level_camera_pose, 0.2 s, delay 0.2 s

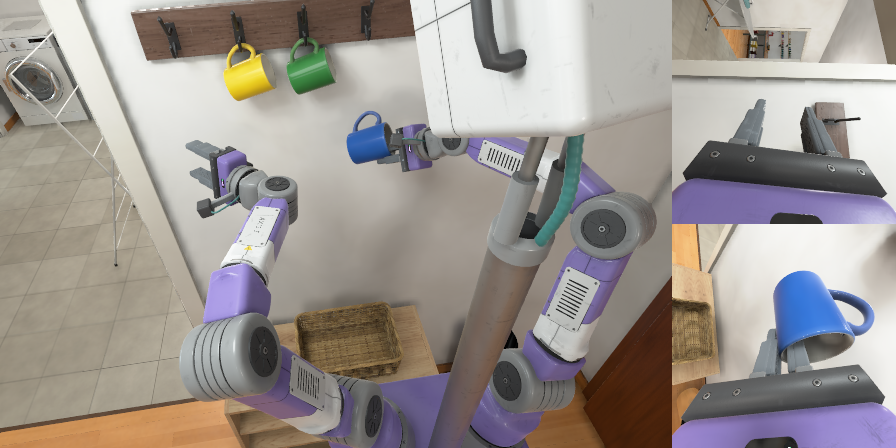R 91 565 840, -61 55 57, -15 -78 61, 14. L -294 470 704, -79 0 61, 10 -99 13, 50. Camera 1417, -3 68 73, 100 4 0
R523641460439555557485422561014 L426618426421500561510401513050

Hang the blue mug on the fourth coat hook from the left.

R523618460427539556495415552000
